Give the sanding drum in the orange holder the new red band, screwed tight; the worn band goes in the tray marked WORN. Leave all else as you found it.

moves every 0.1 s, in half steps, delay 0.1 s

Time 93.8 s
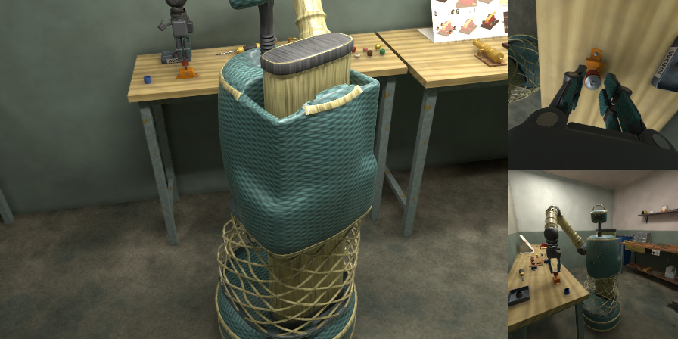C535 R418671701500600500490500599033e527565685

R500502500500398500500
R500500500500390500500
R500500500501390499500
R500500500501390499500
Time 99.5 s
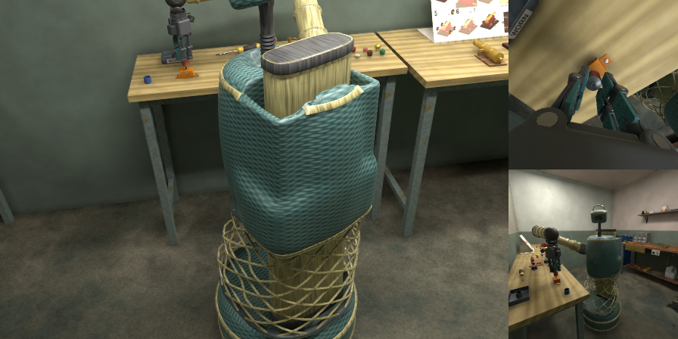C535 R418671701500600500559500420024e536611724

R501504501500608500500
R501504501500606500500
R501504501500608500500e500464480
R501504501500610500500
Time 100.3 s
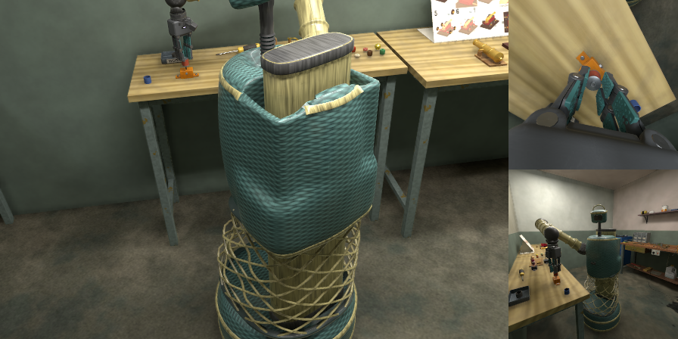C535 R418671701500600500417500444024e536593713

R501504501499612501500
R501504501500612500500
R501504501500614500500
R501504501500614500500e488452453
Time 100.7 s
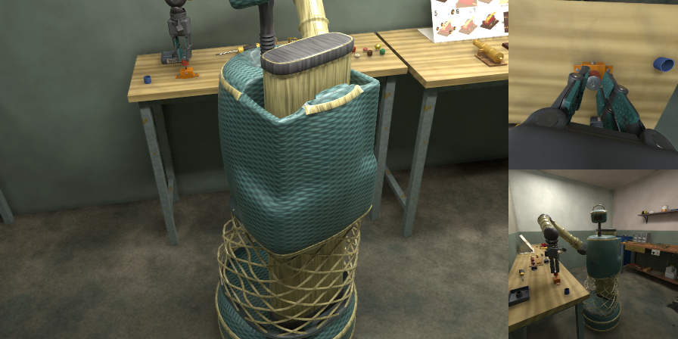C535 R418671701500600500403500524024e534582705

R501504501500610500500
R501504501500606500500
R501504501500598500500
R501504501500580500500
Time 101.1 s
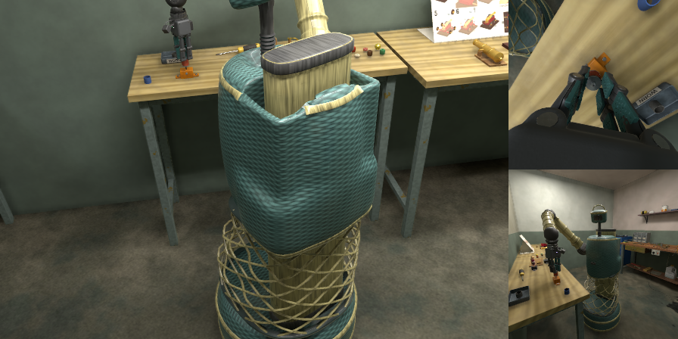C535 R418671701500600500451500587024e531572694

R501504501500560500500
R503504503501534499500
R501504501501516499500
hold
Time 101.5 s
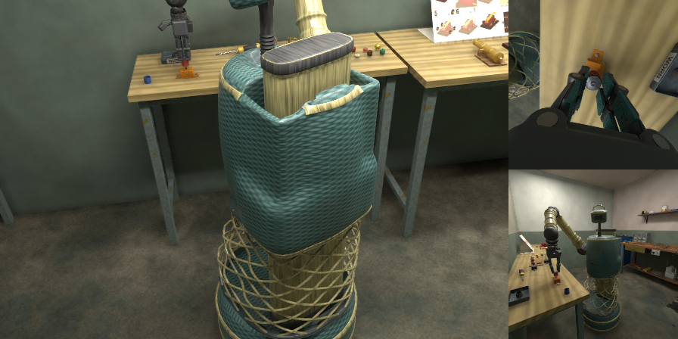C535 R418671701499600500490500599024e528566687

hold
R501504501500526500500e468462439
R501504501500546500500e434428376
R501502501501544499500e434438382
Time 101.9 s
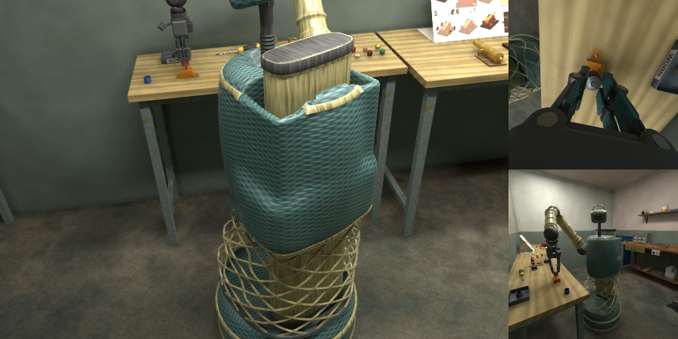C535 R418671701499600499496501600024e526563682

R501502501503528497500
hold
hold
R503502503501504499516
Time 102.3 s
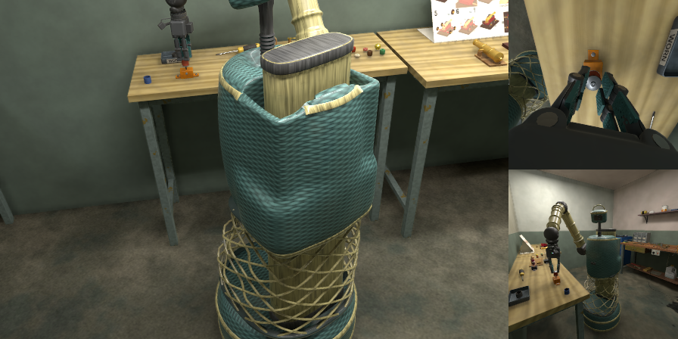C535 R418671700499600500515500599024e518556667

hold
hold
hold
R497496497500498500540
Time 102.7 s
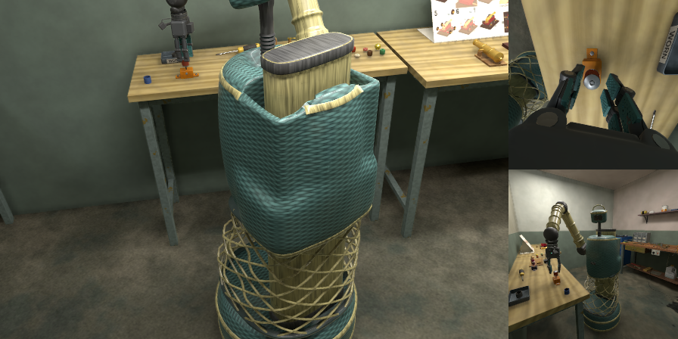C535 R418672701500600500516500599040e518555667

R499484499500488500540
R503468497500480500539
R509444486500478500500
R514430472500476500500
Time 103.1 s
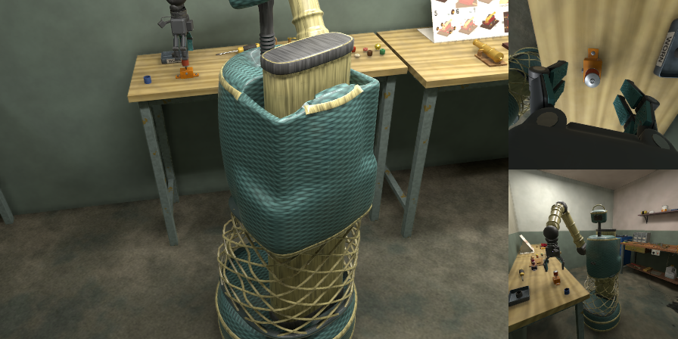C535 R418668701500600500509500600091e520555668

R522436462500476500500
R526452461500476500500
R519470470499478499500e542504514
R511482480499480499500e535516536
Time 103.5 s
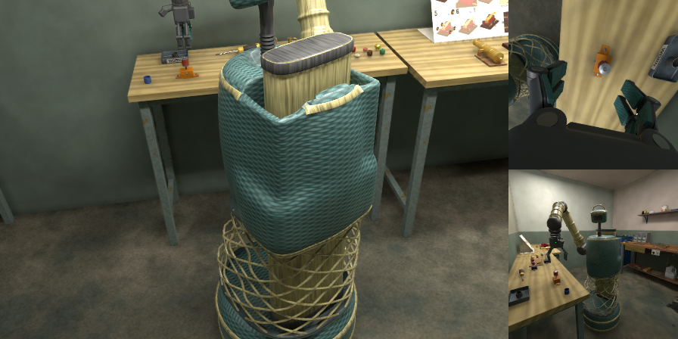C535 R423655694499600500491500600090e531552665

R504494493499488499500e520514528
Re506506511
hold
R500502500500500500500
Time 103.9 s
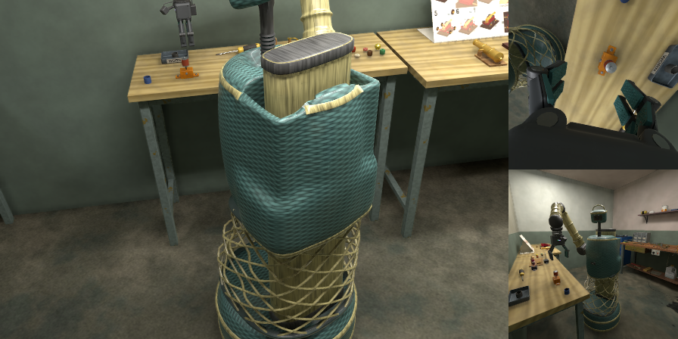C535 R424653691500600500481500598090e536554670

hold
R500500500
hold
hold
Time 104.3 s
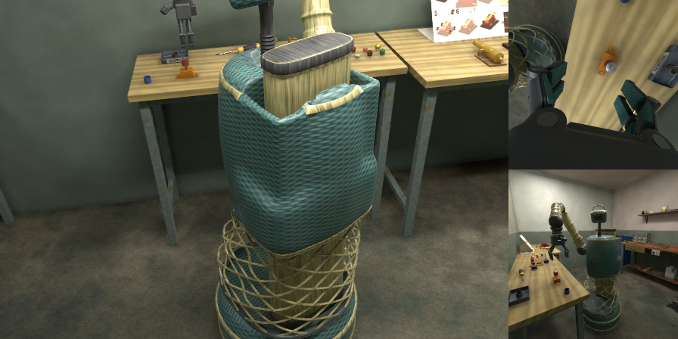C535 R424653691500600500481500598090e536554670

hold
hold
hold
hold
